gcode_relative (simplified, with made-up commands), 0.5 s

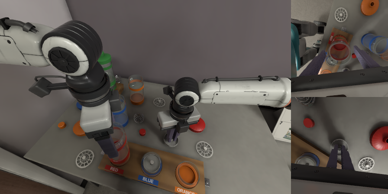R 392 -90 35, 0 0 -100, 28 -96 0, 11. L 318 112 177, 0 0 -100, 95 30 0, 96. Base. Head 3 45. Camera 151 4 512, 70 4 -71, 5 -100 0

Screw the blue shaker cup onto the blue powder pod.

T1 G91 G1 X-76.8 Y-26.3 Z70.3 A0.3 B0.0 C19.1 S0.0
T2 G91 G1 X37.9 Y6.8 Z55.6 A0.2 B-0.1 C36.3 S100.2
